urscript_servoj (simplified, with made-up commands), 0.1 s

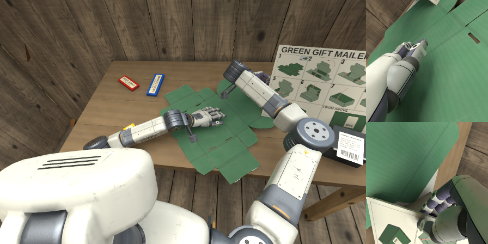R joints 86 33 -83 74 36 -101 2, 670 -357 916, -22 -84 -50, 91 1 -41, 0, tips 15 40 124, 20 53 124, 3 52 125, -12 52 121, -29 51 109. L joints 56 17 -68 96 39 -54 24, 561 -108 785, 17 -19 -97, -62 74 -26, 24, tips 55 -104 74, 27 -143 96, 3 -143 112, -18 -145 98, -40 -123 85. Torso joints 564. Base. Camera 44 -145 1533, 58 17 -80, 15 -98 -10
right: servoj([1.5088, 0.5788, -1.4504, 1.2876, 0.6307, -1.7573, 0.0319])
right: rq_move(255)
right: set_thumb([0.015, 0.040, 0.124])
right: set_index([0.020, 0.053, 0.124])
right: set_middle([0.003, 0.052, 0.125])
right: set_ring([-0.012, 0.052, 0.121])
right: set_little([-0.029, 0.051, 0.109])
left: servoj([0.9770, 0.2920, -1.1802, 1.6826, 0.6846, -0.9493, 0.4123])
left: rq_move(191)
left: set_thumb([0.055, -0.104, 0.074])
left: set_index([0.027, -0.143, 0.096])
left: set_middle([0.003, -0.143, 0.112])
left: set_ring([-0.018, -0.145, 0.098])
left: set_little([-0.040, -0.123, 0.085])
set_torso([0.564])
set_base([0.000, 0.000, 0.0000])

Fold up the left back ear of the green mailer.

right: servoj([1.5102, 0.5802, -1.4493, 1.2917, 0.6283, -1.7593, 0.0336])
right: set_thumb([0.011, 0.057, 0.117])
right: set_index([0.020, 0.040, 0.119])
right: set_middle([0.004, 0.045, 0.121])
right: set_ring([-0.012, 0.050, 0.120])
right: set_little([-0.028, 0.050, 0.109])
left: servoj([1.0067, 0.2883, -1.1665, 1.6984, 0.7135, -0.9979, 0.4188])
left: rq_move(197)
left: set_index([0.027, -0.143, 0.097])
left: set_middle([0.003, -0.139, 0.115])
left: set_ring([-0.018, -0.145, 0.097])
set_base([0.000, 0.000, 0.0002])
